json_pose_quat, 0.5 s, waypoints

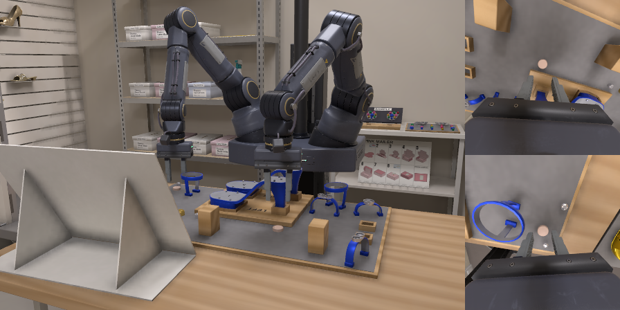R 377 -308 830, 0 0 -100, 30 -95 0, 37. L 572 105 875, -1 0 -100, 22 -98 0, 37. Base. Camera 1524 409 1199, -89 -40 -22, -40 91 -2
{"right": {"position": [0.377, -0.308, 0.830], "rotation": [0.001, 0.989, 0.151, -0.001], "gripper": 0.037}, "left": {"position": [0.572, 0.105, 0.875], "rotation": [0.000, -0.994, -0.110, 0.004], "gripper": 0.037}, "base": [0.000, 0.000, 0.000]}

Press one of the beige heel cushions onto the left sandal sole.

{"left": {"position": [0.584, 0.110, 0.830], "rotation": [-0.003, -0.998, -0.065, -0.001]}}
